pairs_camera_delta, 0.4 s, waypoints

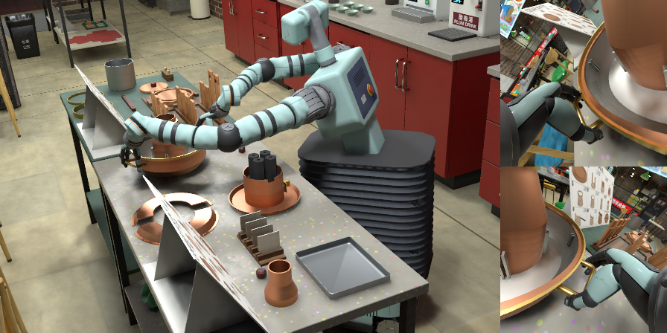R -172 -108 2246, -17 96 22, -68 -28 68, 56, tips 12 6 104, 17 78 105, 4 70 104. L -397 -2 2062, 6 90 44, 69 28 -67, 56, tips 13 -6 104, 18 -78 105, 3 -70 105. Base. Camera 1687, -7 -90 -44

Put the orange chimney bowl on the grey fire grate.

R: position x=+0 y=-12 z=-3 rotation rx=-0.1 ry=+0.0 rz=-0.1 grip=-16 thumb thumb_x=+2 thumb_y=+29 thumb_z=-4 index index_x=+0 index_y=-22 index_z=-1 middle middle_x=+0 middle_y=-2 middle_z=+0 | L: position x=+1 y=-12 z=-4 rotation rx=+0.1 ry=+0.0 rz=-0.1 grip=-16 thumb thumb_x=+2 thumb_y=-31 thumb_z=-5 index index_x=-1 index_y=+23 index_z=-1 middle middle_x=+1 middle_y=+4 middle_z=-1 | base forward=+0 left=+0 turn_left=+0.0
